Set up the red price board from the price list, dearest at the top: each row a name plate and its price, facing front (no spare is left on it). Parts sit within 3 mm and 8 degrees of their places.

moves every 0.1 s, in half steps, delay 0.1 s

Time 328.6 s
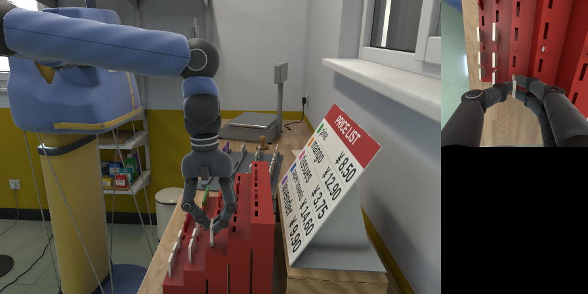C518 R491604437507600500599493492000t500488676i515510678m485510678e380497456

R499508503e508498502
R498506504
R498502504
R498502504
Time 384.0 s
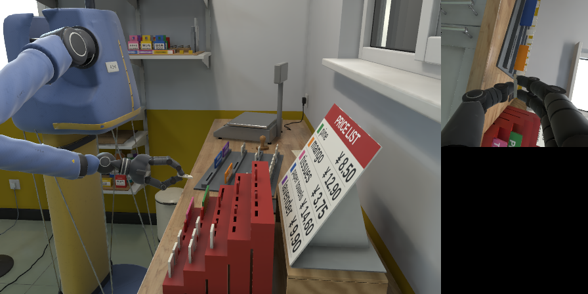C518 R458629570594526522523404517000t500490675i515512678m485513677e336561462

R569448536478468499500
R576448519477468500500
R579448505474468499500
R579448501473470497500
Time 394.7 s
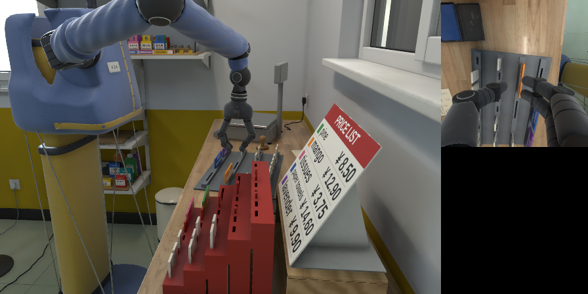C518 R512606587494600500402494520026t500475676i515524678m485523678e460481504

R516512611
R515510609502502499500
R516510608
R515510609500502500500e552516586
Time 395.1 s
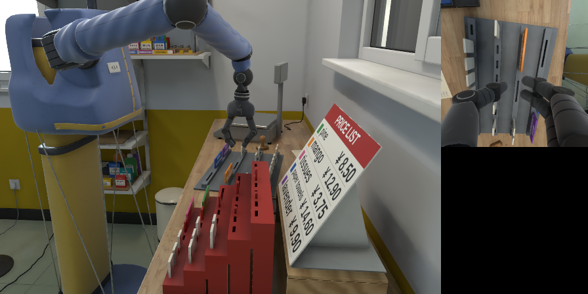C518 R516609611494600501403494522026t500475676i515524678m485523678e473484522

R516510611e548516588
R516508611502502499500e543518586
R513508610e538520586
R513508610e537522592
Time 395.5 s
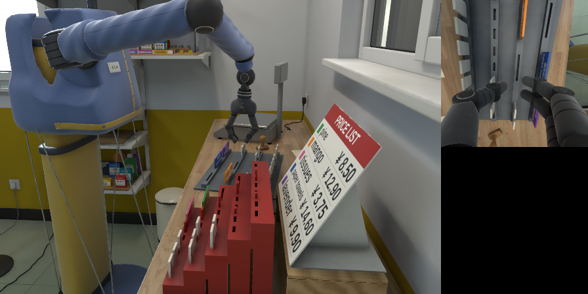C518 R520611634494600501403494523026t500475676i515524678m485523678e484487542

R515512609e534522594
R516512608502502499500e529522594
R513514603
R512518592
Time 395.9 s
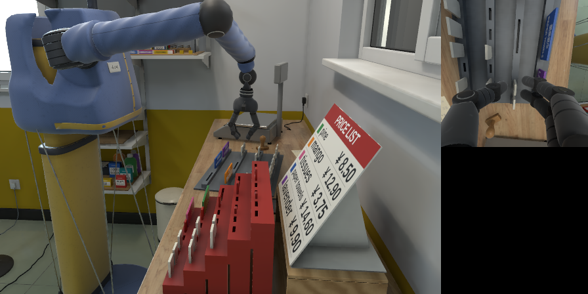C518 R524614658493600501403493524026t500475676i515524678m485523678e491490563

R508522574
R507524556
R503522533
R500520516
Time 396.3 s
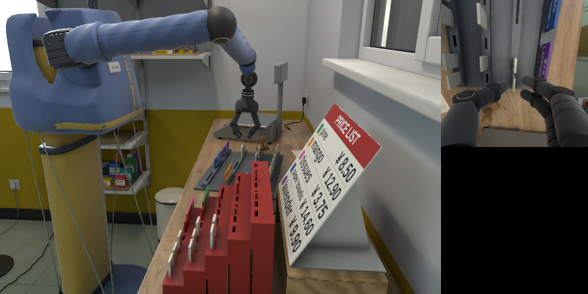C518 R526619674493600502403493524026t500475676i515524678m485523678e495496578

R499514505
R497508502
hold
R498498501
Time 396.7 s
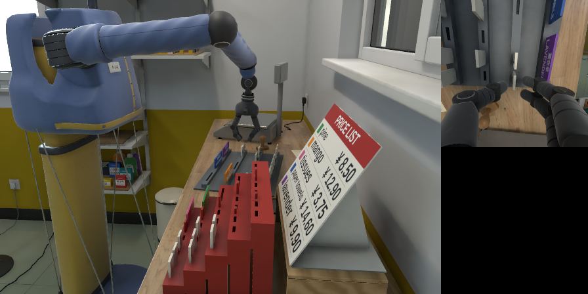C518 R526623676494600502403493524026t500475676i515524678m485523678e495498580

hold
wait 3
R498500501
R497500499
hold
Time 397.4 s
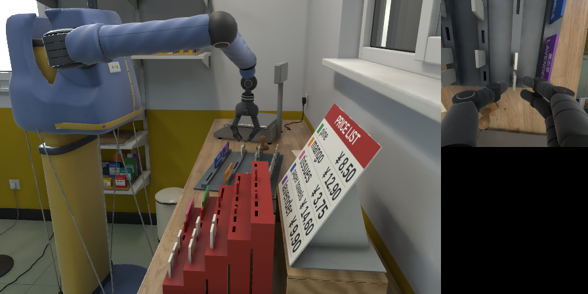C518 R526623676494600502403494524026t500475676i515524678m485523678e495499580

hold
hold
R499508503t500504500i500495500m500495500
R499520503
R497526502t500504500i500495500m500494500
